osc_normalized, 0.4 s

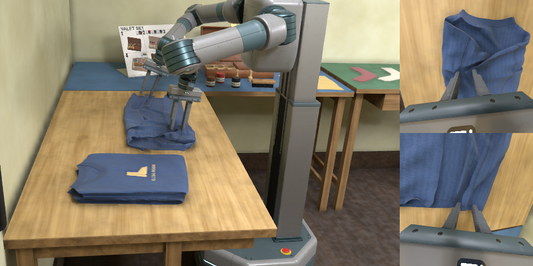R 517 -363 27, 36 -1 -93, 93 -1 36, 36. L 416 110 34, 16 0 -99, 97 16 16, 37. Base. Camera 638 1857 710, -17 -91 -37, -99 16 5

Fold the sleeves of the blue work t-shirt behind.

[-0.057, 0.030, 0.097, 0.000, 0.141, -0.002, 0.35, -0.012, 0.005, 0.118, 0.002, 0.108, -0.051, 0.32, 0.000, 0.000, 0.000]
